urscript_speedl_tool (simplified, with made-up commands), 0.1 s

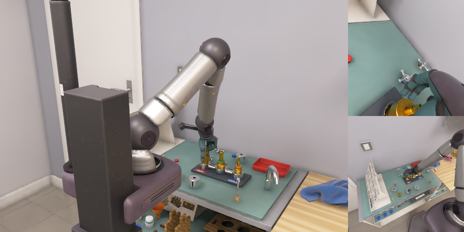R 133 641 1343, 0 100 -1, 25 1 97, 51, tips 15 14 124, 24 79 125, 6 79 125, -10 40 66, -21 39 59. Base. Camera 724, 0 32 95, 100 1 0

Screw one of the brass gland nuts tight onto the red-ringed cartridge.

speedl(in_tool([0.002, -0.004, 0.001, -0.01, 0.00, -1.96]), a=5)
rq_move(120)
set_thumb([0.000, 0.000, 0.000])
set_index([0.000, 0.000, 0.000])
set_middle([0.000, 0.000, 0.000])
set_ring([0.000, 0.000, 0.000])
set_little([0.000, 0.000, 0.000])
set_base([0.000, 0.000, 0.00])
